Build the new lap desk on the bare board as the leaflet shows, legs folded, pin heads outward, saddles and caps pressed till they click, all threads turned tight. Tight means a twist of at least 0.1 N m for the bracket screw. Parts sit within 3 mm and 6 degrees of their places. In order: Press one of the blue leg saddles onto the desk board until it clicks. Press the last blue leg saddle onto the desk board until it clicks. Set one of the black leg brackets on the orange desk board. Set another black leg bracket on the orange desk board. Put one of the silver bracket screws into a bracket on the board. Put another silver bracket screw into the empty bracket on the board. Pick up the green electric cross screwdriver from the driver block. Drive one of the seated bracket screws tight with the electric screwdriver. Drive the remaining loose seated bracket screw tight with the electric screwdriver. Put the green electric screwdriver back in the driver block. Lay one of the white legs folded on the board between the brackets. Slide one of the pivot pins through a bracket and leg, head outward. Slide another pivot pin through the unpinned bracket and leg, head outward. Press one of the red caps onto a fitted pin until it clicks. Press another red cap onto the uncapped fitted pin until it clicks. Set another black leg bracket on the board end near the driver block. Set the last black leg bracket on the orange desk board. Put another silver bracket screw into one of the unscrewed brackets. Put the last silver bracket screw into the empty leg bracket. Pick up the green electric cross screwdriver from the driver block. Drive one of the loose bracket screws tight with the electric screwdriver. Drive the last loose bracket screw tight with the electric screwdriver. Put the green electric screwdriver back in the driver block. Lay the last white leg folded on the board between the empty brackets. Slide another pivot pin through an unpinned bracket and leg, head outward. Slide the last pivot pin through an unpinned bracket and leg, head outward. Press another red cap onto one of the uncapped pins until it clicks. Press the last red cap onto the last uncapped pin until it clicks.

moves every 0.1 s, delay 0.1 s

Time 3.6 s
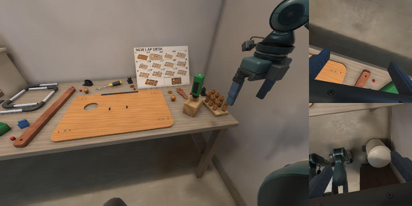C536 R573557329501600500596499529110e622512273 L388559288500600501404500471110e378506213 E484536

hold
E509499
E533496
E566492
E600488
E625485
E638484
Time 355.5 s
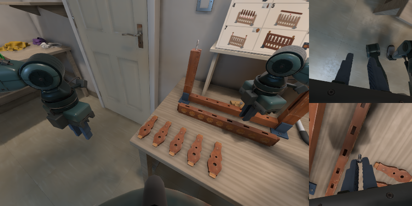C540 R584585327505600506507506400009e629544267 L445585309500600500595500468028e378528272 E500540

R493500485495517505500
R496499490497510503500
hold
hold
R500500501500500500500
hold
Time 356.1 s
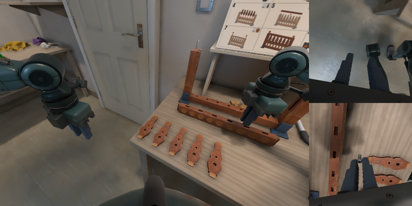C540 R582584322500600500488500401009e630544266 L445585309500600500595500468028e378528272 E500540

B500499500
B500498499
B499496498
B499494498
B499492498
B499490497
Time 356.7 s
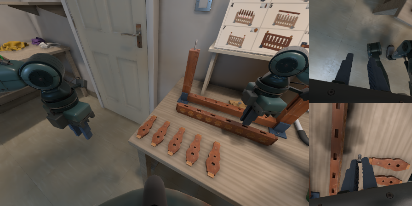C540 R582584322500600500488500401009e630544266 L445585309500600500595500468028e379528272 E500540

B498488496
B498487495
B498486495
B498484494
B498482494
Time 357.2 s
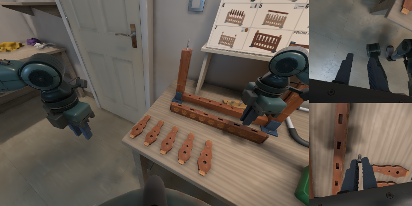C540 R582584322500600500488500401009e630544266 L445585309500600500595500468028e379528272 E500540

B498480493
B497479493
B497478492
R500500499 B496476492
B496474491
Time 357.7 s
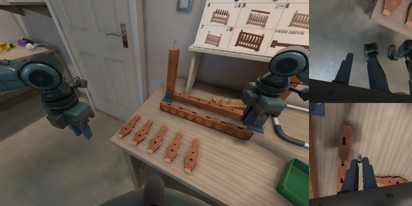C540 R582584322500600500488500401009e630544266 L445585309500600500595500468028e378528272 E500540

B496473491
B497472490
B496471490
B496469489
B495468489
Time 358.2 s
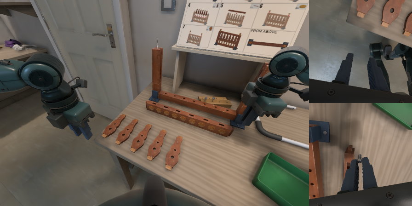C540 R582584322500600500488500401009e630544266 L445585309500600500595500468028e379528272 E500540

B495467489
B495466488
R500500500 B495464488
B495463487
B495463487
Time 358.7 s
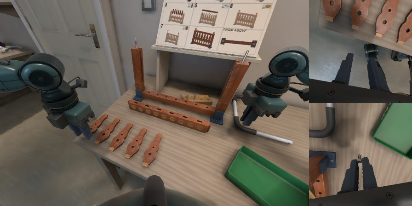C540 R582584322500600500488500401009e630544266 L445585309500600500595500468028e379528272 E500540

B495463487
B495462487
B494460486
B494459486
B494459486
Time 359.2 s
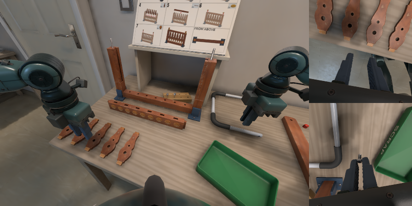C540 R582584322500600500488500401009e630544266 L445585309500600500595500468028e379528272 E500540

B494459486
B494459486
B494458486
B494458485
B494458485
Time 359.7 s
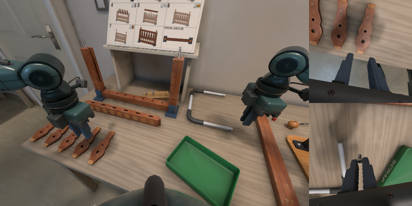C540 R582584322500600500488500401009e630544266 L445585309499600500595500468028e378528272 E500540

B494458485
B494457485
B494457485
B494457485
B494458486
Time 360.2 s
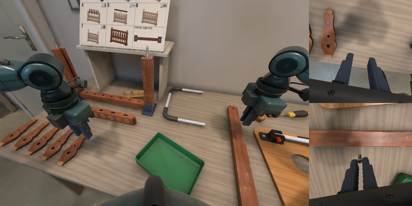C540 R582585322500600500488500401009e630544266 L445585309499600500595500468028e378528272 E500540

B494458486
B494459486
B494459485
B494459486
B495459486
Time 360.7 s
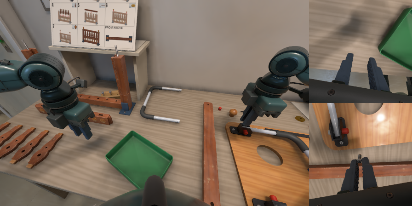C540 R582584322500600500488500401009e630544266 L445585309499600500595500468028e379528272 E500540

B495460486
B495461486
B494462487
B494463487
B495464488
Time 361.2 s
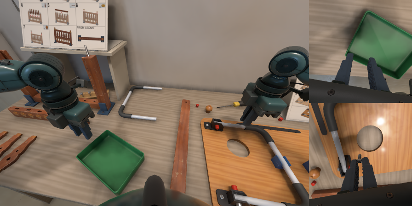C540 R582585322500600500488500401009e630544266 L445585309499600500595501468028e378528272 E500540

B495464488
B495465488
B495466488
B496468489
B496469489
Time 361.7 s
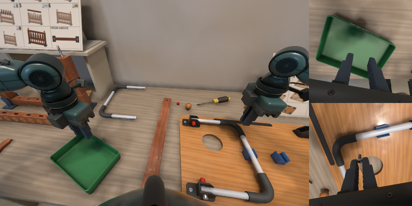C540 R582585322500600500488500401009e629544266 L445585309499600500595501468028e378528272 E500540

B496470489
B496471490
B496472491
B496474491
B497475491
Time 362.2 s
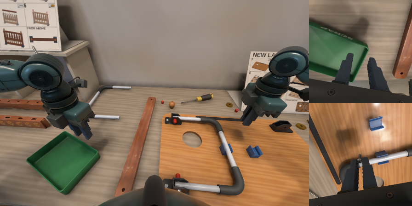C540 R582585322500600500488500401009e630544266 L445585309499600500595500468028e378528272 E500540

B497477492
B497479493
B497480493
B497481493
B498483494
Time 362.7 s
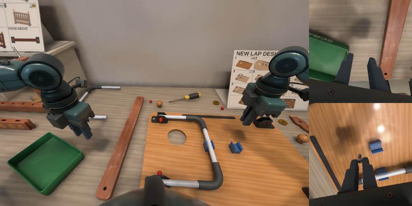C540 R582584322500600500488500401009e630544266 L445585309500600500595500468028e379528272 E500540

B498485495
B498487496
B498488496
B499490496
B499491497
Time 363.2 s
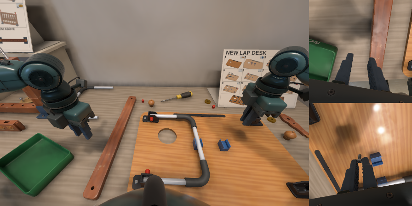C540 R582584322500600500488500401009e630544266 L445585309499600500595501468028e378528272 E500540

B499493498
B499495499
B500497499
hold
hold
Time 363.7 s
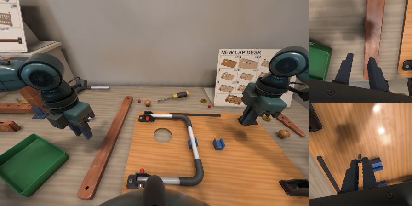C540 R582584322500600500488500401009e630544266 L445585309499600500595500468028e378528272 E500540

hold
R510505506501500508500
R521511513502500515500
R525513515503501519500
R522512515504501519500
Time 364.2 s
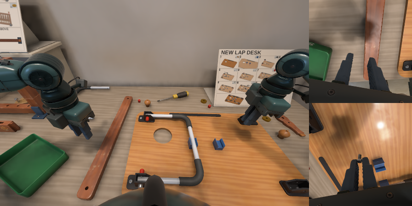C540 R586587324489599501488499401009e631545262 L445585309500600500595500468028e378528272 E500540

R521511514504501519500
R521511514503500519500
R521511515503500519500
R521512516502501518500
R522514517502501518500
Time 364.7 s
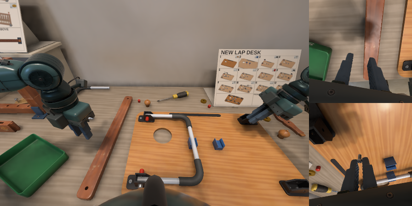C540 R597593332456590506487501401009e634547255 L445585309500600500595500468028e378528272 E500540

R522514517502500517500
R514509511502500511500
R505503505501500504500
hold
R500500500
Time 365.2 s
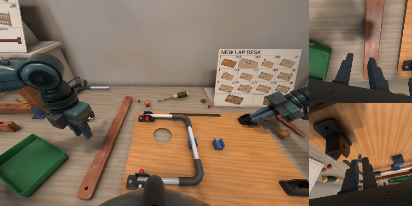C540 R606598338436576509486500401009e632551259 L445585309500600500595500468028e378528272 E500540

R502501500
R510505506
R518510512
R523513516
R524513515
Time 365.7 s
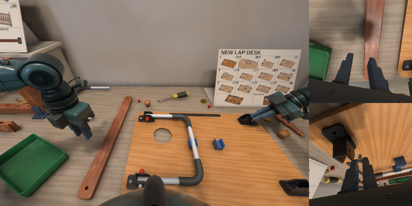C540 R610600341436577509486500401009e631552263 L445585309500600500595500468028e378528272 E500540

R522519514500501498500
R517524512
R506516506
hold
hold
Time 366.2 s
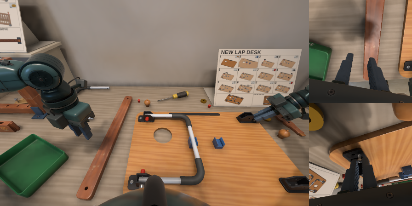C540 R618606346436577509486500401009e625555272 L445586308499600500595500468028e378528272 E500540

hold
R500500501501501500500
R500500501
R501503501
R500505501
